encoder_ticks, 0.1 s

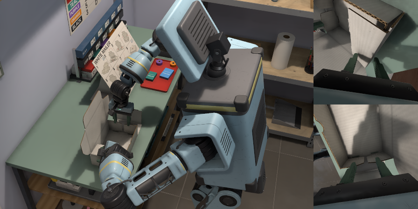R joints 108 13 -122 86 -84 59 -26, 479 -61 81, 2 0 -100, 99 11 2, 57. L joints 77 52 -97 116 -160 42 -71, 481 160 77, 62 -37 -69, -7 85 -52, 46. Torso joints 490. Base. Camera -147 1141 1447, 26 -69 -68, -94 -35 1
3280,2195,661,3023,1096,2721,1751,57,2926,2644,943,3368,224,2521,1236,46,490,0,0,2048

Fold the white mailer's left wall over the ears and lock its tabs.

3260,2191,658,2999,1100,2716,1731,59,2935,2603,937,3365,208,2609,1223,44,489,0,0,2048
